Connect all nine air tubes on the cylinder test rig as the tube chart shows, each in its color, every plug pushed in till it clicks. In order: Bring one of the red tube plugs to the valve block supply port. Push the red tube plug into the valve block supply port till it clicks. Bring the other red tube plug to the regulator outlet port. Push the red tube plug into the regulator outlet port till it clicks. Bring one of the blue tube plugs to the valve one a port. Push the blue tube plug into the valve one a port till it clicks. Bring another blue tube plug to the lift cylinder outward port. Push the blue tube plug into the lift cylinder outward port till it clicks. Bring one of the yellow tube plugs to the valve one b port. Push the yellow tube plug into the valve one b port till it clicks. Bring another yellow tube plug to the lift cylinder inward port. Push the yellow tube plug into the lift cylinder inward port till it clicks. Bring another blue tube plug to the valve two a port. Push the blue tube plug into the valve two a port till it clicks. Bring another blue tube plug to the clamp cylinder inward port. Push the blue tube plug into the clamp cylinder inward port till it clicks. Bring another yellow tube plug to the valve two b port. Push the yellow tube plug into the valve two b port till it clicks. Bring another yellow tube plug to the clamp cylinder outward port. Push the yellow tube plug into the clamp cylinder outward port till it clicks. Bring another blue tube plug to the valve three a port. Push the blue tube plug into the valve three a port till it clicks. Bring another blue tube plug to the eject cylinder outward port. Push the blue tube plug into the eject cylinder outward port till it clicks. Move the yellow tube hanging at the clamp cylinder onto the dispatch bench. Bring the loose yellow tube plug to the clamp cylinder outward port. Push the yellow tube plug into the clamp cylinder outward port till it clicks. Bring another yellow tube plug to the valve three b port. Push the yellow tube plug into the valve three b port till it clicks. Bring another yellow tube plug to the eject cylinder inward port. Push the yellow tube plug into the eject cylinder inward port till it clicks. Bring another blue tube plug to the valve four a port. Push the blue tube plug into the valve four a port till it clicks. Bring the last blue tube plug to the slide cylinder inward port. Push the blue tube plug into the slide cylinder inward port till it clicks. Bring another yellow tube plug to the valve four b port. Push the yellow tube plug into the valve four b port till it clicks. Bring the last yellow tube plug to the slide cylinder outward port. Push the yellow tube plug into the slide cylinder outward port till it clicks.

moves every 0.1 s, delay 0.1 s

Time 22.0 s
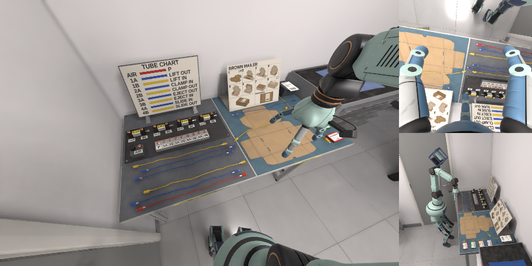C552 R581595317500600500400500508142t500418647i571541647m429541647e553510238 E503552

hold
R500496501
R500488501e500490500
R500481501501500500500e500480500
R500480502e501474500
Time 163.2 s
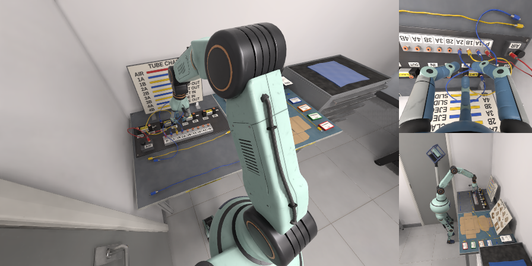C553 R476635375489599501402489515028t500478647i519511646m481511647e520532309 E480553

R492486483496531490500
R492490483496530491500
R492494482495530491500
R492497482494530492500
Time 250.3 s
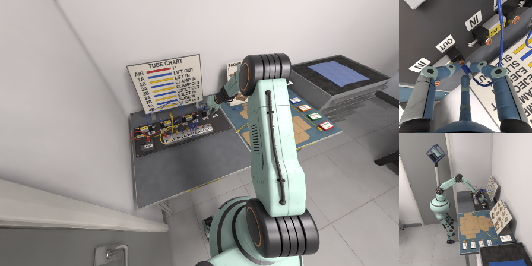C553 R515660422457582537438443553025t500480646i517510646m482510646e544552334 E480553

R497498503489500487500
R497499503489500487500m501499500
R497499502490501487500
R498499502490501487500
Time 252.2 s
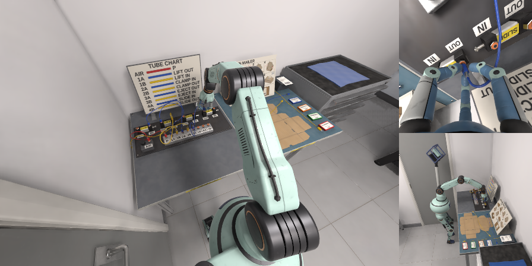C553 R513660423487598511425483564016t500484647i514508647m486508647e533562338 E480553

Rt500505500i495497500m505497500
Rt500505500i495497500
Rt500513493i483490489m517490489
R500501500t500526484i468482474m532482474
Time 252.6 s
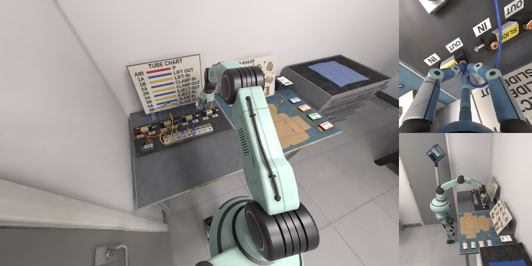C553 R513659423487598512425483564009t500488648i511506648m489506648e533562338 E480553

R501502500t500534474i460477458m541477458
R501504500i461477460m540477460
R501507500t500532476
R500511500
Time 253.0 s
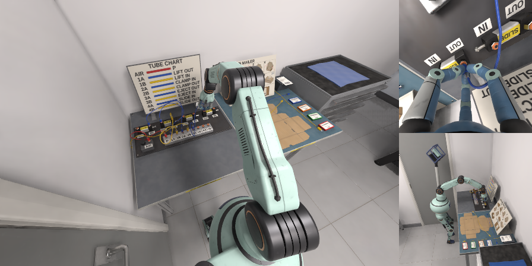C553 R513660423487598512425482564005t500491646i509506647m491506647e533562339 E480553

R500514500
R500515500
R500513500
hold
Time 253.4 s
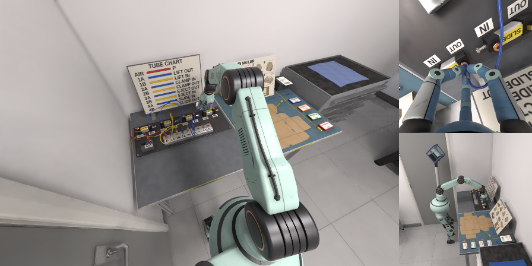C553 R513662424487598512425482564005t500491645i509506647m491507647e533563339 E480553

hold
R499509501
R499504501
R499501501
R499499500
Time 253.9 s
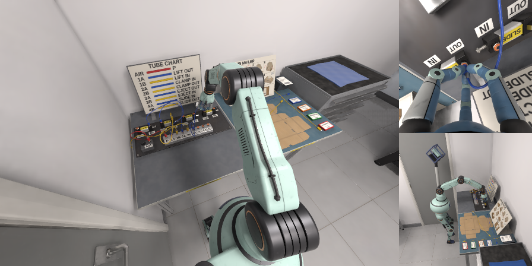C553 R514661423487598512425482564005t500491645i509506647m491506647e534563339 E480553

hold
hold
R500500501t500531477i462478461m539477461
Rt500522485i470482474m530482474
R500501500t500504496i491494492m509494492
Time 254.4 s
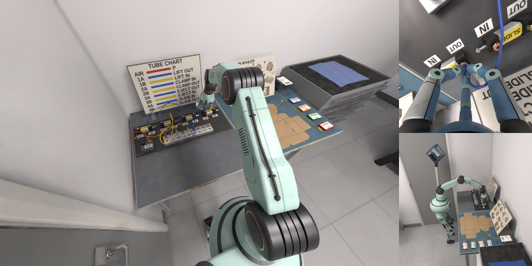C553 R514661423487598511425483564005t500491646i509506647m491506647e534563339 E480553

Rt500490500i507504499m493503499
R500499500t500488501i510506500m490505500
R500496500t500488502i510507501m490506501
R500493500t500495501i508505501m494504501
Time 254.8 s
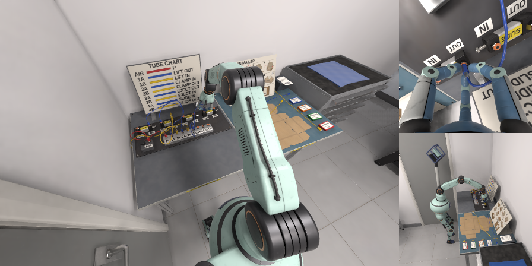C553 R513661423487598511425483564022t500480646i516509646m484509646e534563338 E480553

R500489500i505504500m499501500
R500480500t500501500i503502500
R500470499t500501500i502501501
R499457496t500501500i500500501
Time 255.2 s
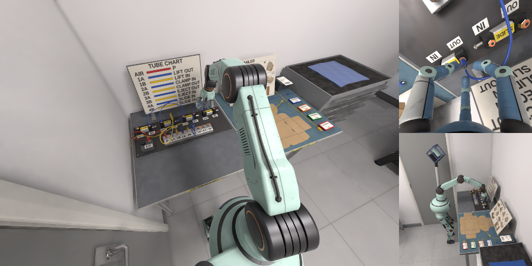C553 R513654423487598512425482564031t500478647i522513646m481511646e534560337 E480553

R497447492
R494445483i497499500
R490447473i497498499
R484452464499502499500
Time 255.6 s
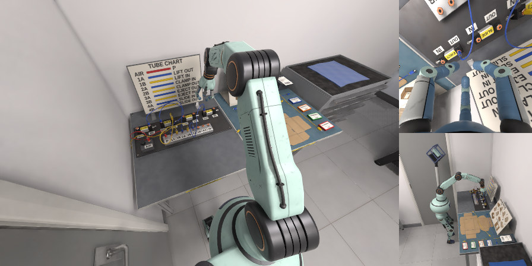C553 R511632418487598512425482564029t500478647i521512647m481511646e534548330 E480553

R478460457498503498500i498499500
R472467453498503498500
R469475452498503498500
R464479451497504498500
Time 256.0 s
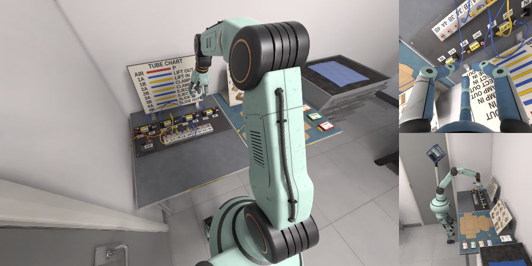C553 R501615399489599511428484567028t500478647i519511647m481511646e531532314 E480553

R460483452497504498500
R457488455497504498500
R454492457497503498500
R451495461497503499500
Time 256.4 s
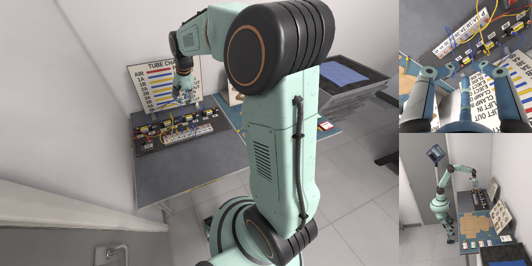C553 R483609379493599509432489572028t500478647i519511647m481511646e527524301 E480553

R447498463497504499500
R445501469497504499500
R442505473497504499500
R440509480497504499500
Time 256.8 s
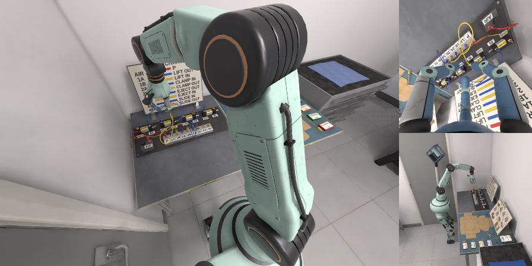C553 R460608365496600506436493576028t500478647i519511647m481511646e518525297 E480553

R440513488498504498500
R440520498498504498500
R444526506498504499500
R456531513498504500500
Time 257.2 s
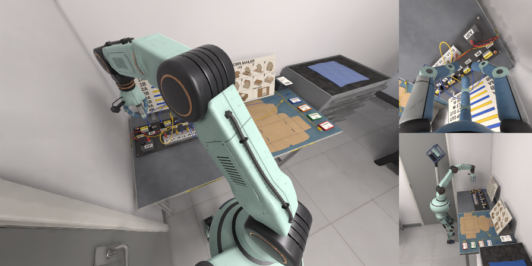C553 R434615362500600502440498580028t500478647i519511647m481511646e501537302 E480553

R470532517498503500500
R484528515499502500500
R493521511
R498511505
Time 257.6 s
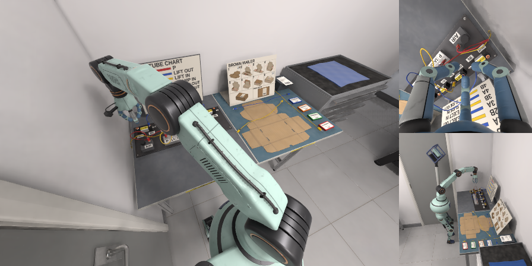C553 R423627368501600500444501583028t500478647i519511647m481511646e488558310 E480553

R500504502
R500501501
hold
hold
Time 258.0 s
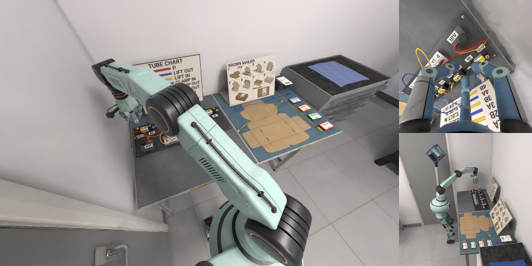C553 R423629369500600500444500583028t500478647i519511647m481511646e487560311 E480553

hold
R500503503499504501500t500497500i503501500m498501500
R501506507498508502500
R501509510497511502500
R500509511497513503500
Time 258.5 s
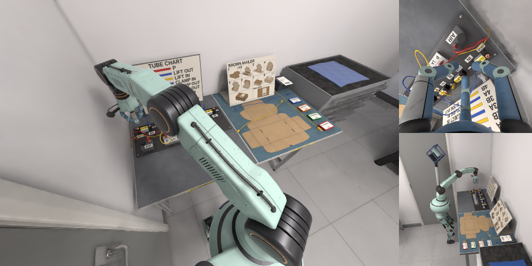C553 R423630370499600499449501586031t500476647i520512647m480512646e487562312 E480553

R499512511497515503500
R500512510497516503500
R500513509496517503500
R499512507496516503500
